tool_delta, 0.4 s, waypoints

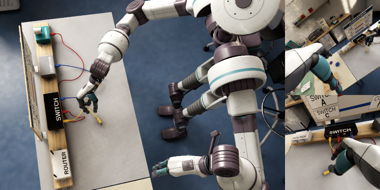R -75 1632 544, 32 73 -61, -93 38 -4, 10, tips 21 37 153, 23 79 155, 9 54 93. L 269 1184 176, 0 100 0, 99 0 13, 119, tips 21 14 152, 30 -130 154, 6 -130 154. Base. Camera 1711, 12 92 36, 99 -12 0

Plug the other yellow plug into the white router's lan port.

R492485513487467455501t501499500i501500500m500500500 L500500500 B500500500
